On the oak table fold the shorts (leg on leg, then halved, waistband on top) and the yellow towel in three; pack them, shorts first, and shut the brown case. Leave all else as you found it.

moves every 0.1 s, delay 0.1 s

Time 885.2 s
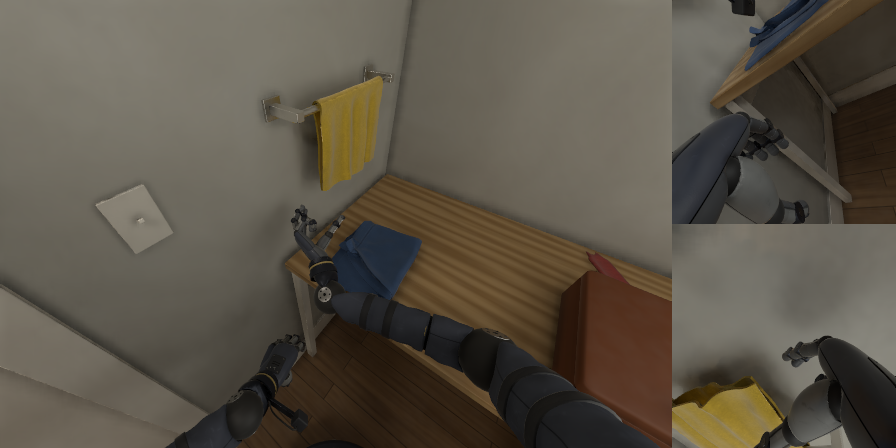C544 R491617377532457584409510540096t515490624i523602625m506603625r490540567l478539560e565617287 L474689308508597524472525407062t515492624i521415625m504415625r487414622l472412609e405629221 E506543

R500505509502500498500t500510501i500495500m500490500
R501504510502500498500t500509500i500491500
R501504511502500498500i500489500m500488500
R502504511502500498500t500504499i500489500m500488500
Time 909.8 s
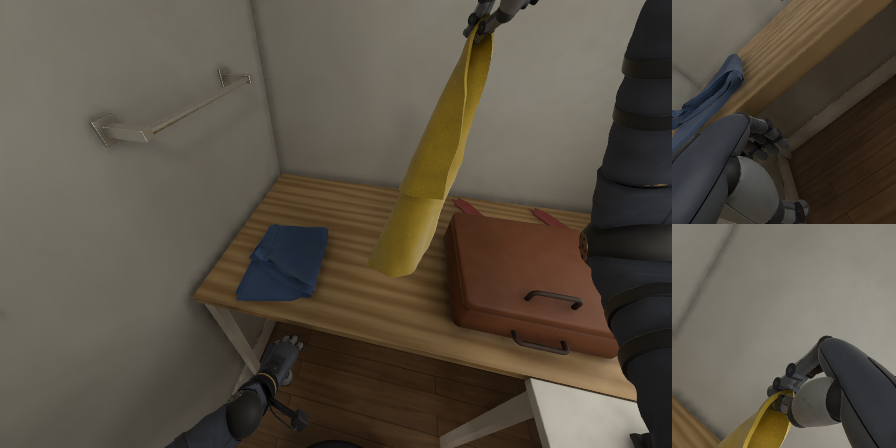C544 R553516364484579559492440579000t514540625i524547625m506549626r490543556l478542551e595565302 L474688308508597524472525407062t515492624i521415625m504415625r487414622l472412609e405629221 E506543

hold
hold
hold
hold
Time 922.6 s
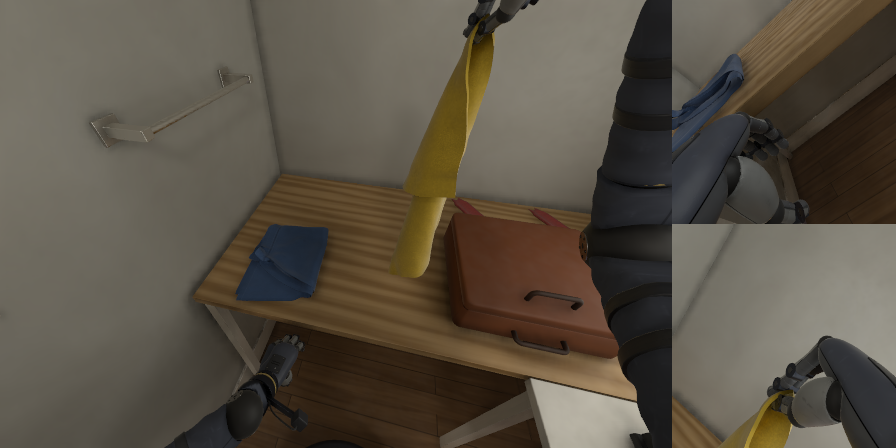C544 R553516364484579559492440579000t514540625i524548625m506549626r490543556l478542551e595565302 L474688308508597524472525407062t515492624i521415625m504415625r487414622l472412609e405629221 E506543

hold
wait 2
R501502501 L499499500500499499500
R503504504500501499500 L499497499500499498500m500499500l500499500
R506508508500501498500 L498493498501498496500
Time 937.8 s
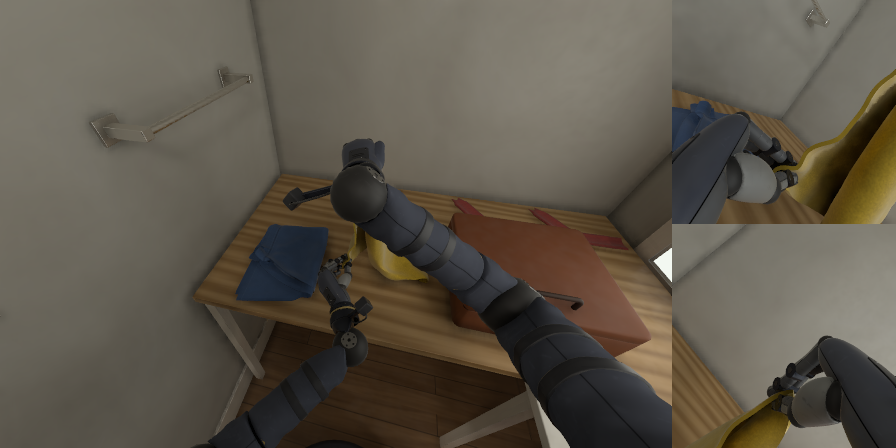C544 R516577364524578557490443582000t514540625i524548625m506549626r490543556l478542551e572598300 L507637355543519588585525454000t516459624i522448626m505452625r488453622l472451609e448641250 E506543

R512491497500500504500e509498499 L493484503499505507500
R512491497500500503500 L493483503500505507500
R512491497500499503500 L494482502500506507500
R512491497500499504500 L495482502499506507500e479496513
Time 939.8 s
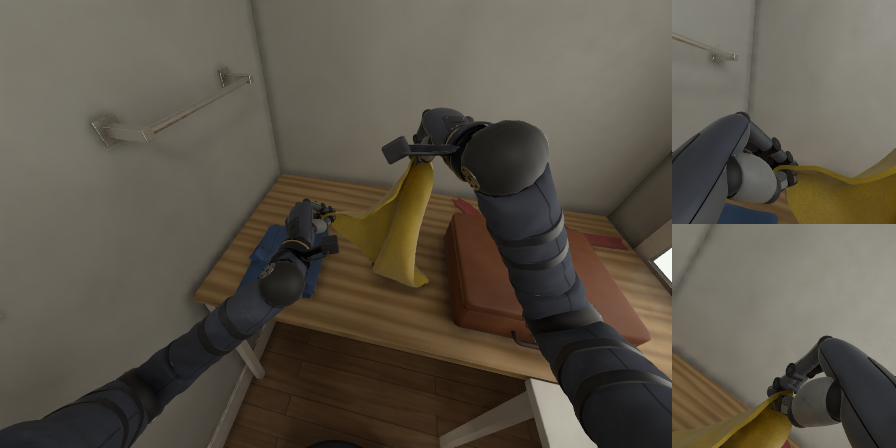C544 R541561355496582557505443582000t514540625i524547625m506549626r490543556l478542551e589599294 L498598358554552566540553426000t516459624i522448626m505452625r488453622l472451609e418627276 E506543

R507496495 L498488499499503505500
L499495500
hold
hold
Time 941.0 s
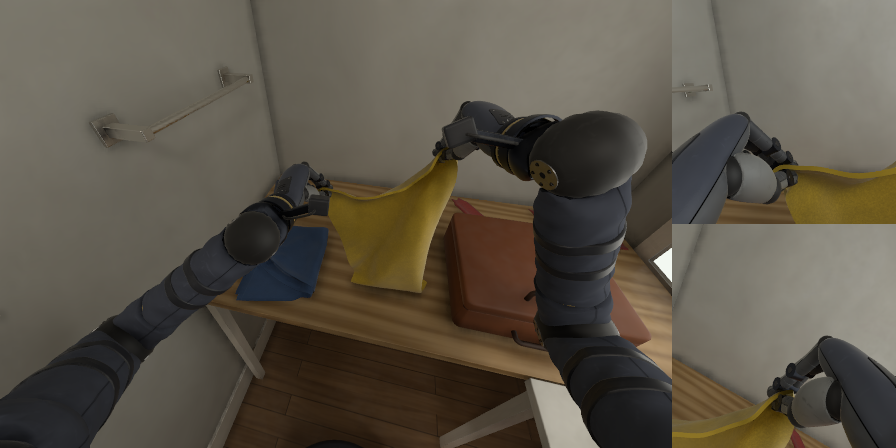C544 R549556348483581556511445583000t514540625i524547625m506549626r490543556l478542551e593601291 L496580357551565556517556419000t516459624i522448626m505452625r488453622l472451609e412611292 E506543

R508496490500499505500 L500477497499505507500
R507497490499499505500 L500477497499505507500
R506496490499500505500 L499477497499505507500
R506496489500500505500 L499477497499505507500
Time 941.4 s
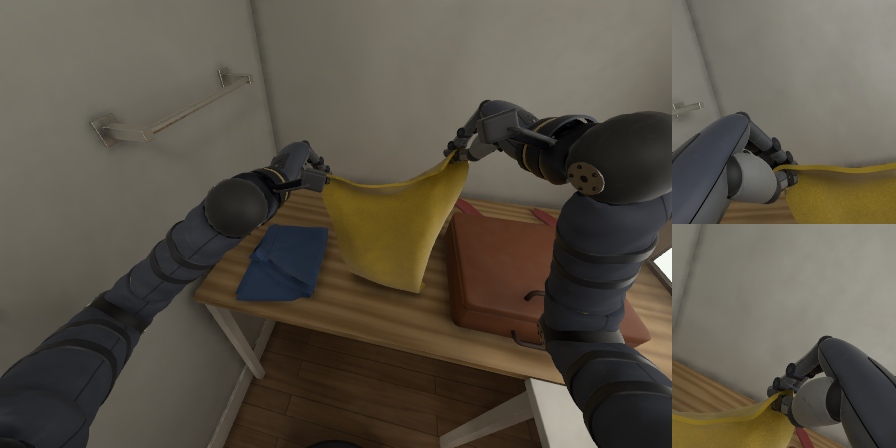C544 R551555344476580556514446583000t513540625i524547625m506550626r490543556l478542551e594602290 L495571355548571551505556417000t516459624i522448626m505452625r488453622l472451609e412602299 E506543

R506496489500499505500e505502496 L500477497499505507500e499474516
R506496490500499505500e505501497 L501477496499505507500
R505494490500500504500e505497499 L501477495499505507500
R504493491500500502500e509493499 L501476495499505507500
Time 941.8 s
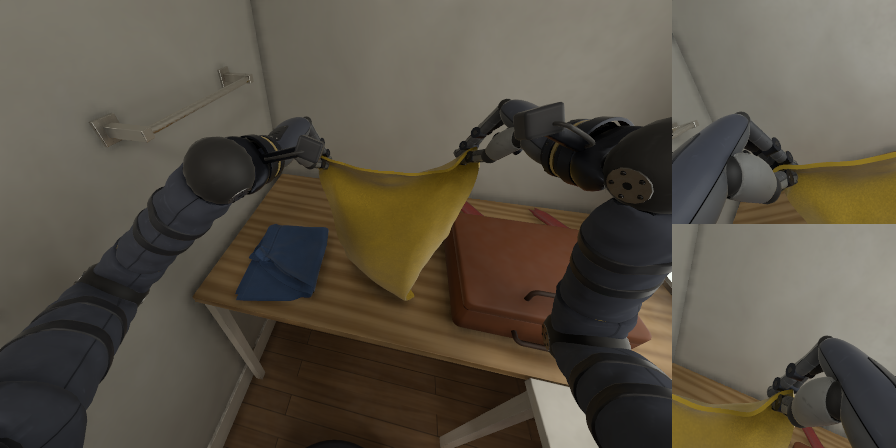C544 R554552340470578556517447583000t513540625i524547625m506550626r490543556l478542551e595602289 L495561354544577547494555417000t516459624i522449626m505452625r488453622l472451609e412592306 E506543

R504491491500499501500e512490499 L501476495499505506500
R504490491e513488500 L501477493499504504500
R504488491500500502500e515484500 L502477491499502503500
R503488491e517482499 L503477490500502502500
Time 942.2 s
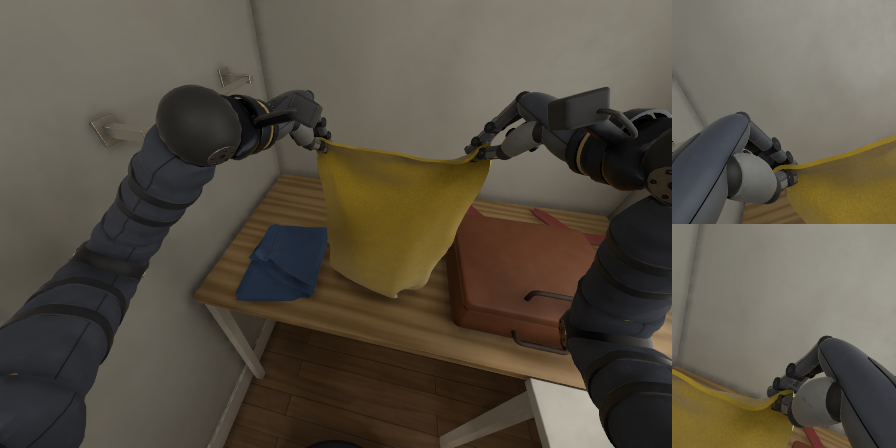C544 R555548336469577556518447583000t513540625i524547625m506550626r490543556l478542551e601597288 L496552351541580543485553416000t516459624i522449626m505452625r488453622l472451609e414582310 E506543

R503488492e515483499 L503479490500502502500
R502489494499500501500e512485500 L502482491
R501492496e510488499 L501487494499501501500
R500495497e509492498 L500492496
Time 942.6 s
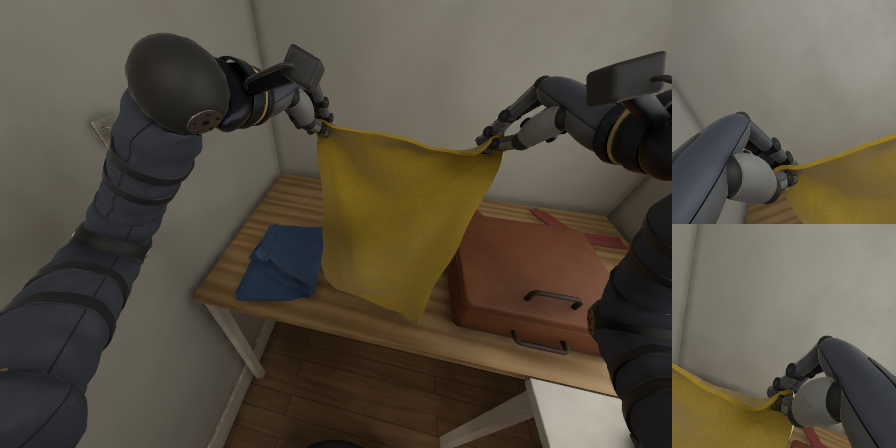C544 R556544334468577555518448583000t513540625i524547625m506550626r490543556l478542551e606590288 L497544347540581542483552416000t516459624i522449626m505452625r488453622l472451609e417576313 E506543

R500497499 L500496498500500501500
hold
hold
hold
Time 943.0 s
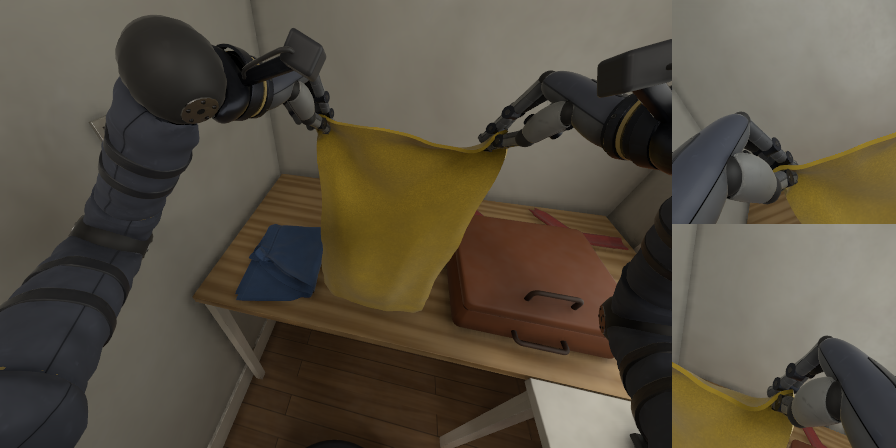C544 R556543333468577555518448584000t513540625i524547625m506550626r490543556l478542551e608589288 L497543347539582542482552416000t516459624i522449626m505452625r488453622l472451609e417575314 E506543

hold
L500500500
R500500499
hold
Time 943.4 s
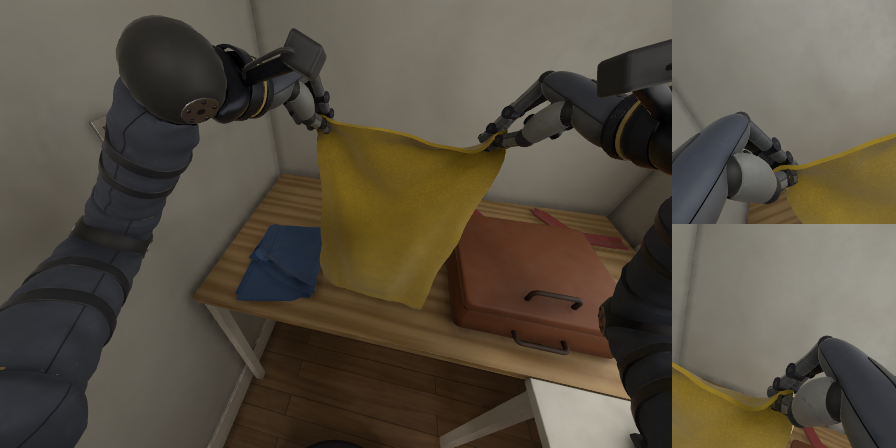C544 R556543333467577555518448584000t513540625i524547625m506550626r490543556l478542551e608589288 L497543347539582542482552416000t516459624i522449626m505452625r488453622l472451609e417575314 E506543

hold
hold
hold
hold
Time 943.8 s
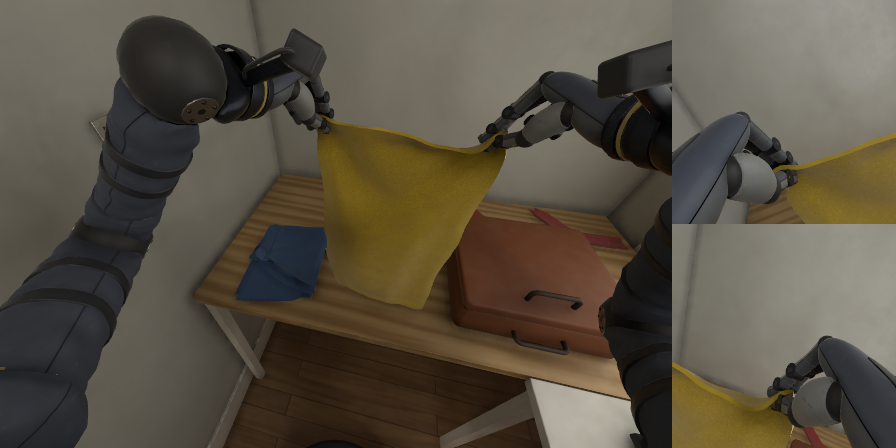C544 R556543333467577555518448584000t513540625i524547625m506550626r490543556l478542551e608589288 L497543347539582542482552416000t516459624i522449626m505452625r488453622l472451609e418575314 E506543

hold
hold
hold
hold
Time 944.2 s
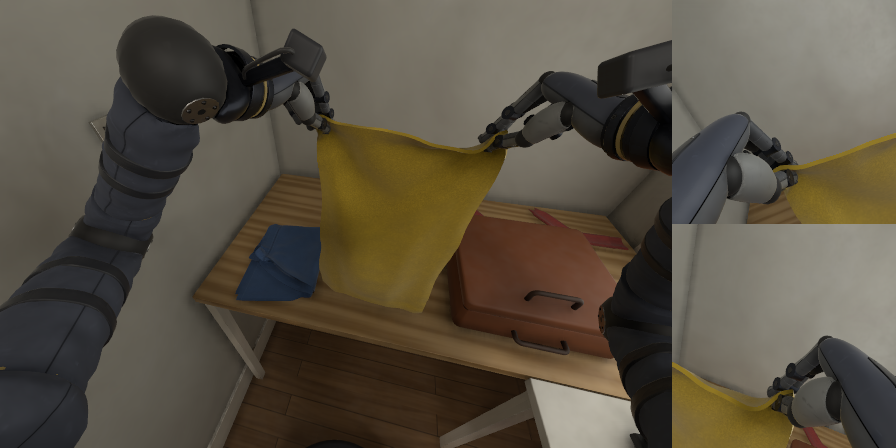C544 R556543333467577555518448584000t513540625i524547625m506550626r490543556l478542551e608589288 L497543347539582542482552416000t516459624i522449626m505452625r488453622l472451609e417575314 E506543

hold
hold
hold
hold
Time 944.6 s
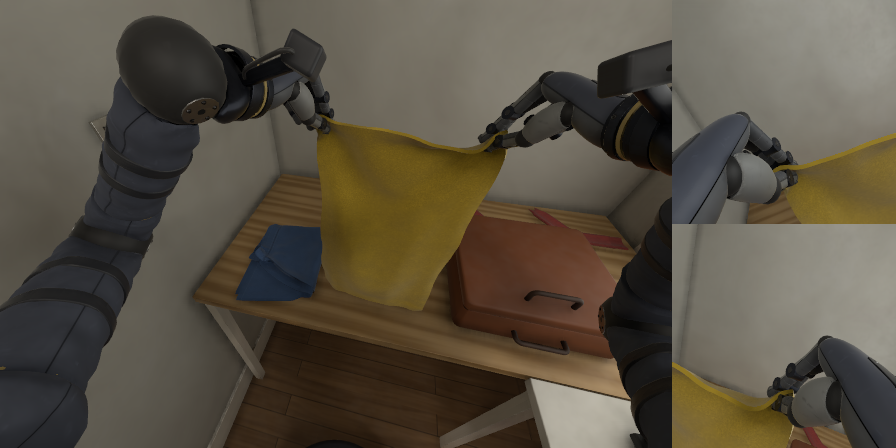C544 R556543333467577555518448584000t513540625i524547625m506550626r490543556l478542551e608589288 L497543347539582542482552416000t516459624i522449626m505452625r488453622l472451609e417575314 E506543

hold
hold
hold
hold
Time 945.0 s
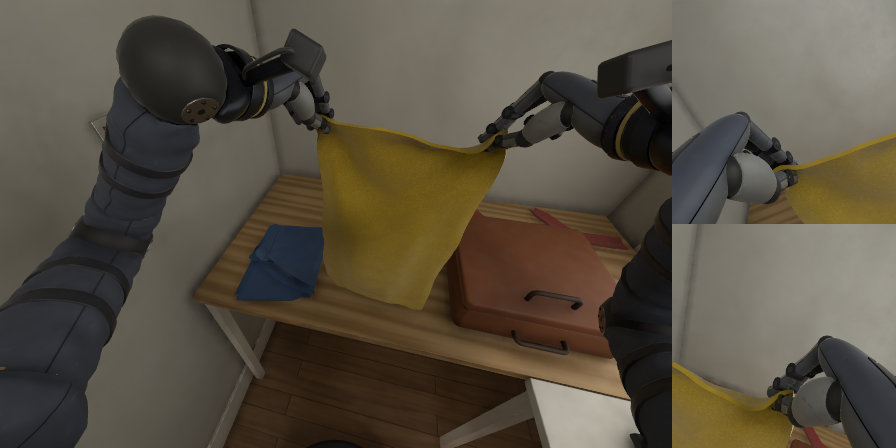C544 R556543333467577555518448584000t513540625i524547625m506550626r490543556l478542551e608589288 L497543347539582542482552416000t516459624i522449626m505452625r488453622l472451609e417575314 E506543

hold
hold
hold
hold
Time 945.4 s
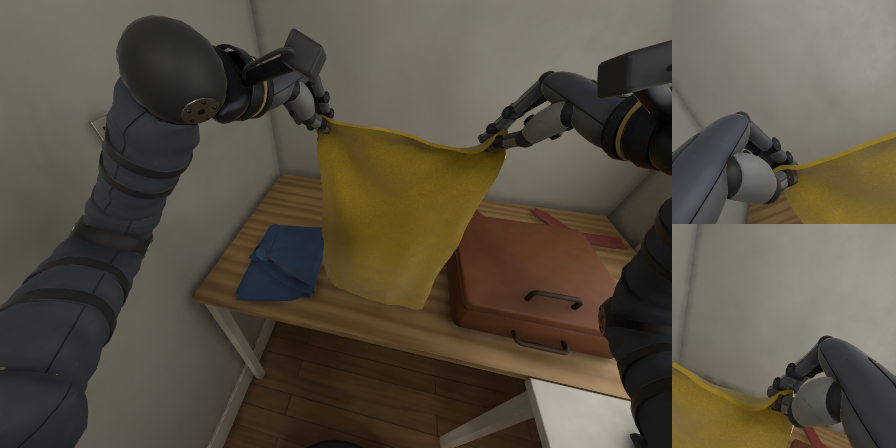C544 R556543333467577555518448584000t513540625i524547625m506550626r490543556l478542551e608589288 L497543347539582542482552416000t516459624i522449626m505452625r488453622l472451609e417575314 E506543

hold
hold
hold
hold
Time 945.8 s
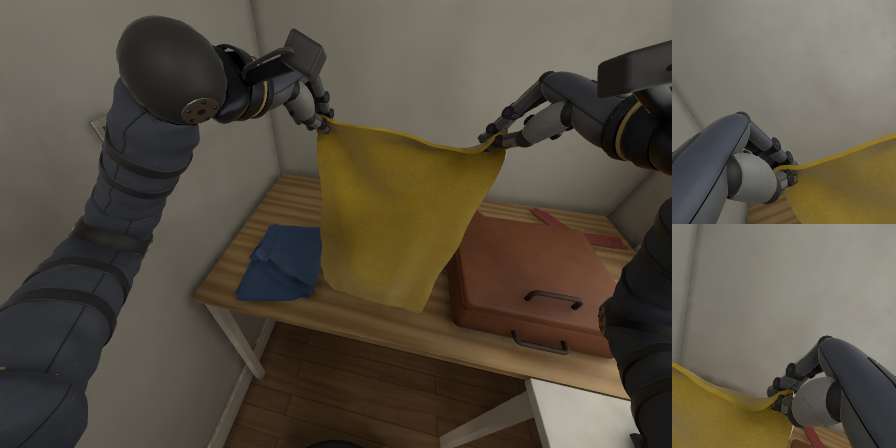C544 R556543333467577555518448584000t513540625i524547625m506550626r490543556l478542551e608589288 L497543347539582542482552416000t516459624i522449626m505452625r488453622l472451609e417575314 E506543

hold
R500502501e504501496 L499502501
R500505502e508501492 L499505502499500500500
R500511504499500500500e512502488 L498510503498501500500
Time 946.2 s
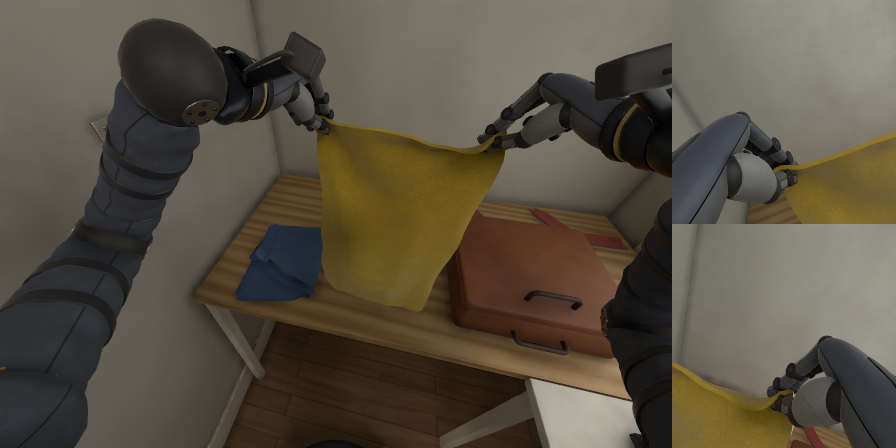C544 R556545334467577555518448584000t513540625i524547625m506550626r490543556l478542551e609590286 L497545347539582542482551416000t516459624i522449626m505452625r488453622l472451609e417576313 E506543

R501515507498500501500e508507489 L498515506498501500500
R502517511497500501500e504511490 L499518510497500501500
R502518514496500501500e501513492 L502519513497500501500
R503519516496500501500 L503519515497500501500
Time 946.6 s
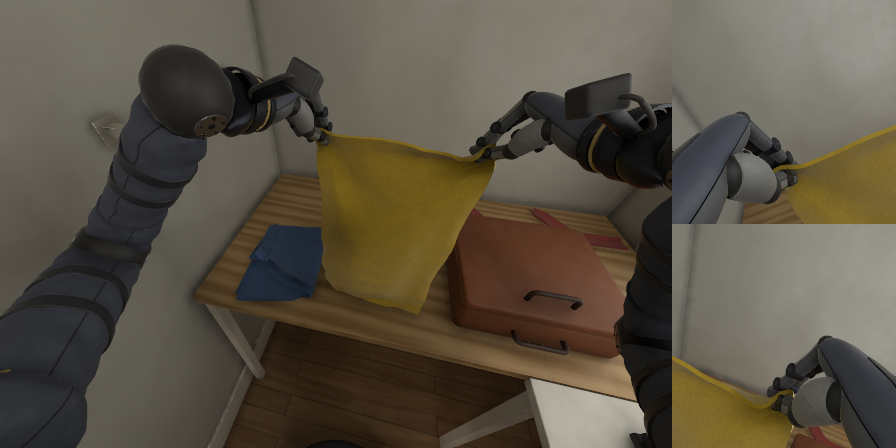C544 R557552338467579552519452586000t513540625i524547625m506550626r490543556l478542551e612593282 L497552351539584538481548414000t516459624i522449626m505452625r488453622l472451609e416580312 E506543

R504518516497500501500 L504519517496500501500
R505517516497500501500 L505517517497500501500
R505517517497500501500 L505517517497500501500
R504517517498500500500 L504518517
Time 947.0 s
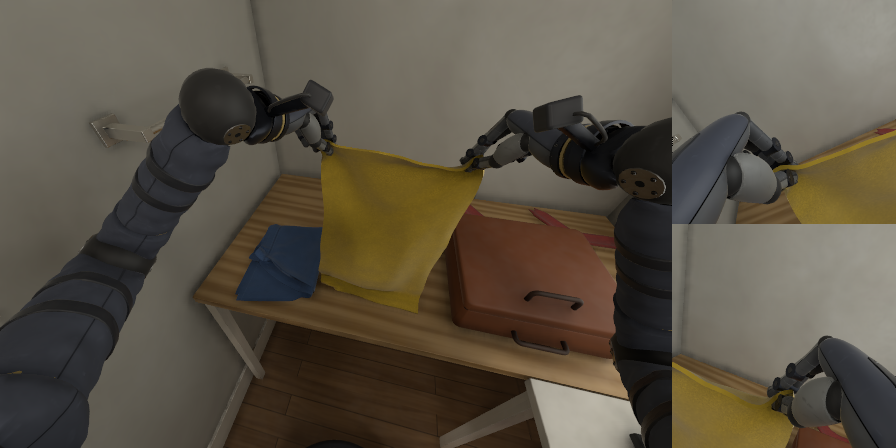C544 R558560345466581547519457588000t513540625i524547625m506550626r490543556l478542551e611598279 L498560358537586534481543412000t516459624i522449626m505452625r488453622l472451609e417584311 E506543

R503517517 L503517517499500500500
R503518517499501500500 L503517516499500500500
R503517516498501500500 L504517516498500501500
R504517517498500500500 L504517517
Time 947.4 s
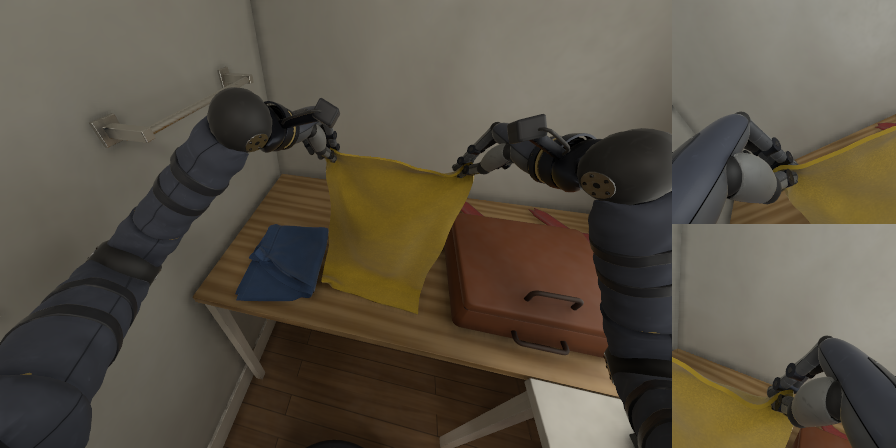C544 R560567352466582546520459589000t514540625i524547625m506550626r490543556l478542551e610602277 L500567365537587532480541411000t516459624i522449626m505452625r488453622l472451609e418587310 E506543

R505517517499500500500 L504517517499500500500
R504517517499500500500e492511499 L504517517499500500500
R503516517499500500500e490510501 L504517517499500501500
R504516518498501500500 L504517517499499501500
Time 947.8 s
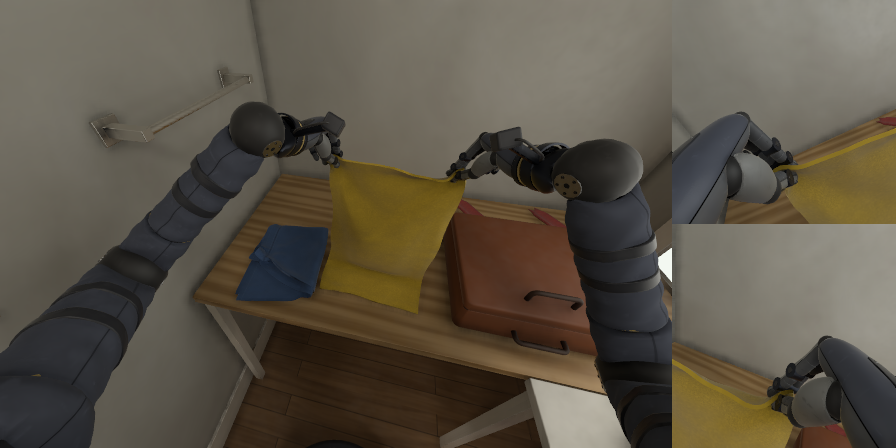C544 R561574360466583544519460590000t514540625i524547625m506550626r490543556l478542551e608605277 L502574372536588530480539410000t516459624i522449626m505452625r488453622l472451609e419590310 E506543

R504517517 L504517518498499500500
R504517517499501500500 L504516517
R504517517499500500500 L504516517499500501500
R504516517498500500500 L503516517499500501500
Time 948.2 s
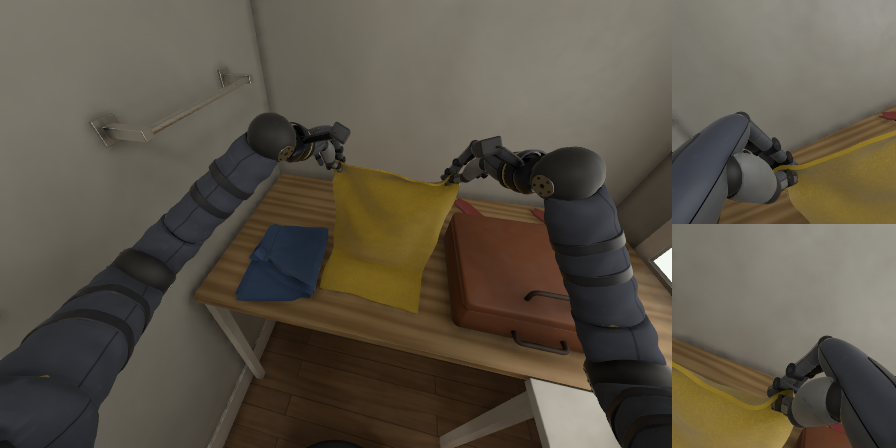C544 R563582367466584542520463591000t514540625i524547625m506550626r490543556l478542551e606607276 L503582380535589528480537409000t516459624i522449626m505452625r488453622l472451609e422592310 E506543

R504517517 L503517517499500501500
R504517518499501500500 L504517517499500500500
R504517517499501500500 L504517517499500500500
R503516517499500499500 L504517517
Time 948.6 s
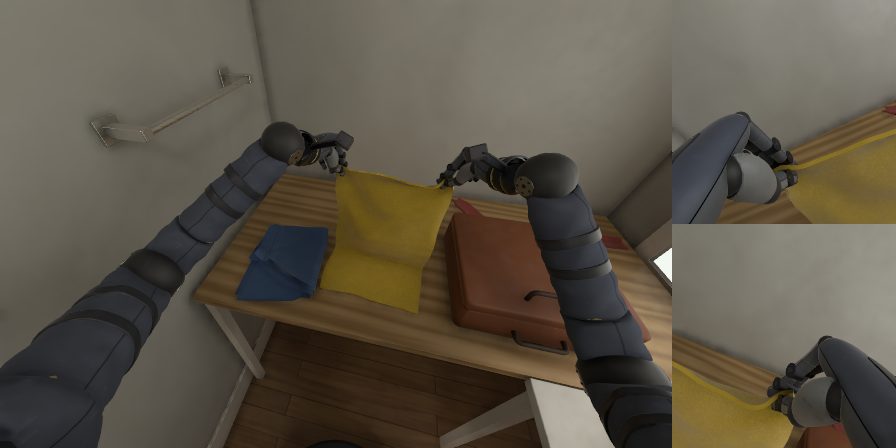C544 R565589375467585540520465591000t514540625i524547625m506550626r490543556l478542551e604608277 L505589387535590527480535409000t516459624i522449626m505452625r488453622l472451609e426593310 E506543

R503517517 L504517517500499501500
R504517517500501498500 L504517517
R504517516 L504517517501500501500
R503516516501501498500 L504517516501500501500
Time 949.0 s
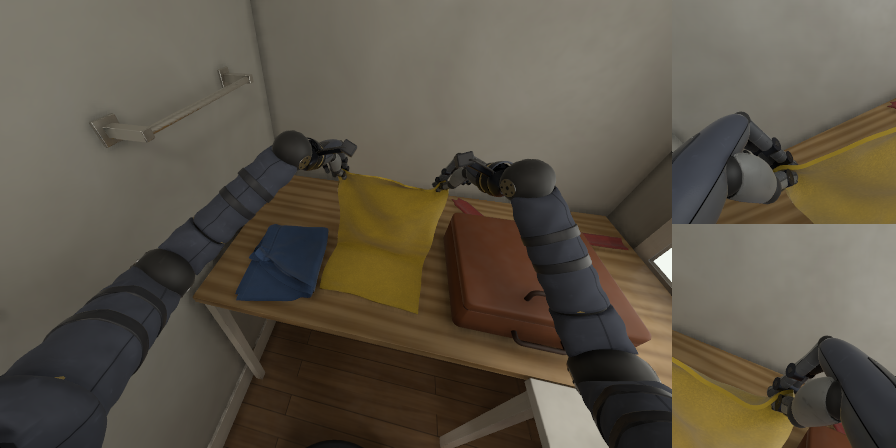C544 R566596382469586540520465592000t514540625i524547625m506550626r490543556l478542551e602609278 L507596395533590527480535408000t516459624i522449626m505452625r488453622l472451609e430594311 E506543

R503517517501501498500 L503517516
R504517517 L503517516501499500500
R504517517500501498500 L504517516502499501500
R503517517 L504517517
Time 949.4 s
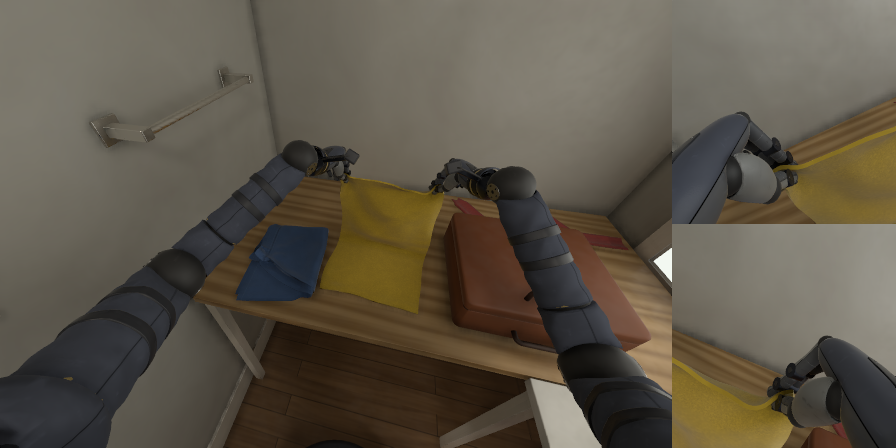C544 R568604389471587541520464591000t514540625i524547625m506550626r490543556l478542551e599610280 L508604402532590529480536409000t516459624i522449626m505452625r488453622l472451609e434595311 E506543

R503516516501501498500 L504517517
R504516516501501498500 L504517516501500501500
R504517517501501498500 L504517516e511497502
R503517517501501498500 L504517516502499501500e512496503
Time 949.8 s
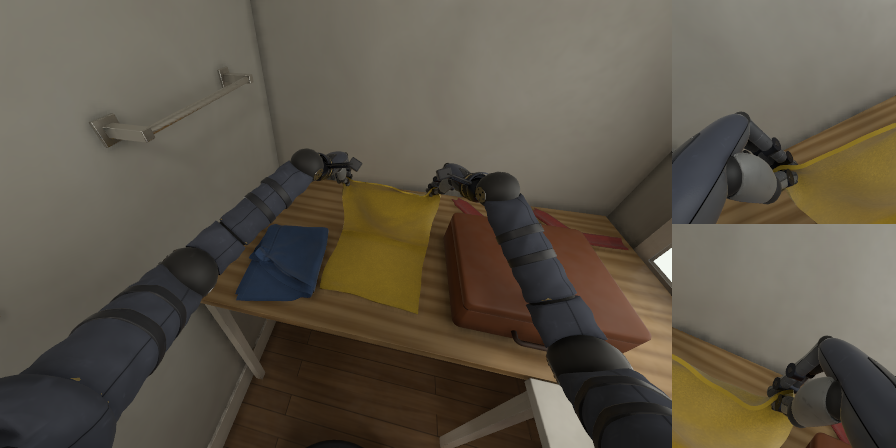C544 R569611397474587542520462591000t514540625i524547625m506550626r490543556l478542551e596609282 L510611409531590529480537409000t516459624i522449626m505452625r488453622l472451609e439595312 E506543

R503517516500501498500 L504517517
R504517516500501498500 L504516516
R504517516501501498500 L504516516501500500500
R503516515501501498500 L503516515
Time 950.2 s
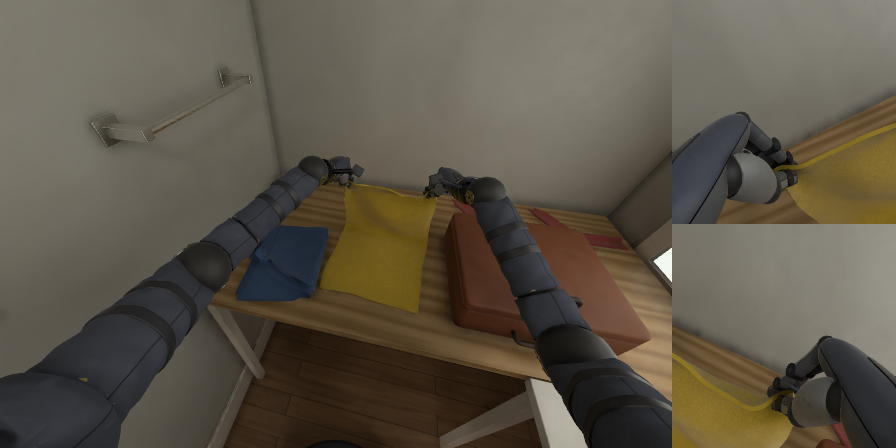C544 R571619404477588542519461590000t514540625i524547625m506550626r490543556l478542551e592608285 L511619416531590531480538410000t516459624i522449626m505452625r488453622l472451609e446593314 E506543

R502513513 L502513513501499501500
R502508509500501499500 L502508509
R501505505 L501505505
R500502502 L500502502501500500500
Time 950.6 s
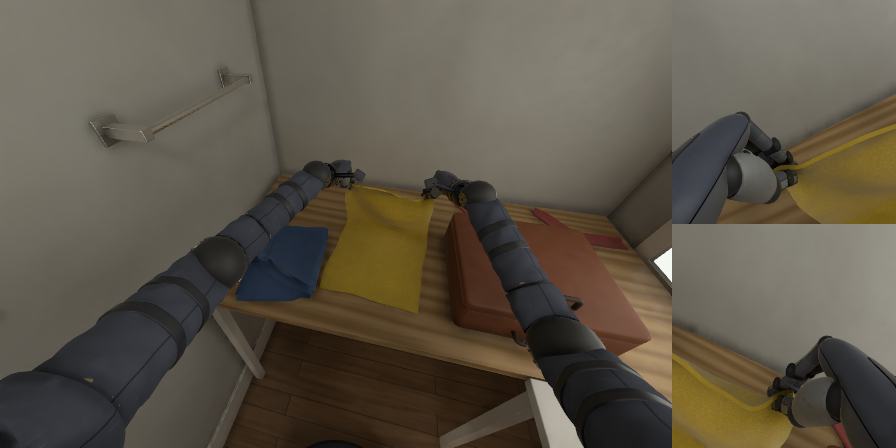C544 R572623408479588543520461590000t514540625i524547625m506550626r490543556l478542551e590607288 L512623421530590532481538410000t516459624i522449626m505452625r488453622l472451609e452590314 E506543

hold
hold
hold
hold
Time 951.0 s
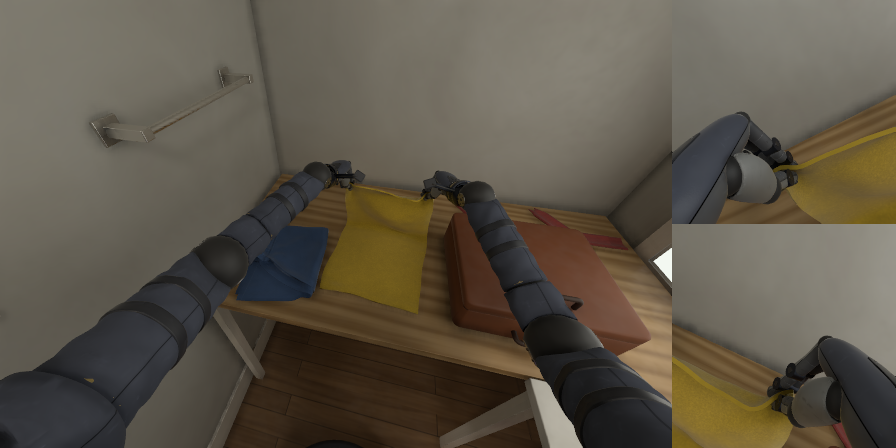C544 R572623408479588543520461590000t514540625i524547625m506550626r490543556l478542551e590607288 L512623421530590533480539410000t516459624i522449626m505452625r488453622l472451609e452590314 E506543

hold
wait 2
R501501499500500499500 L501502500
R501504499500501499500 L501504501
R501508498501502498500 L502508501501501501500
